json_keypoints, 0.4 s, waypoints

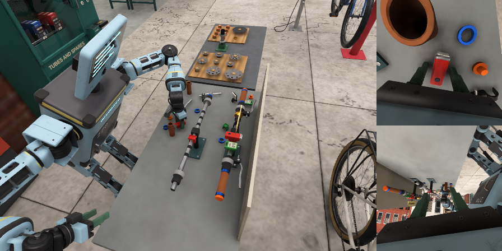R 358 -432 229, 17 78 -60, -97 1 -25, 52. L 404 251 19, 0 0 -100, -75 66 0, 54. Base. Camera 798 -620 987, -25 65 -72, 95 30 -6
{"right": {"points": [337.5, -525.6, 301.2, 392.3, -432.1, 238.4, 322.7, -431.1, 220.3]}, "left": {"points": [403.9, 251.7, 138.5, 376.1, 275.7, 18.5, 431.9, 227.0, 18.6]}, "base": [0.0, 0.0, 0.000]}

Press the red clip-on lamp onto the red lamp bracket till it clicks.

{"right": {"points": [337.5, -525.6, 301.0, 392.3, -432.2, 238.1, 322.7, -431.1, 220.1]}, "left": {"points": [403.7, 251.9, 136.7, 391.1, 262.8, 16.7, 416.7, 240.4, 16.8]}}
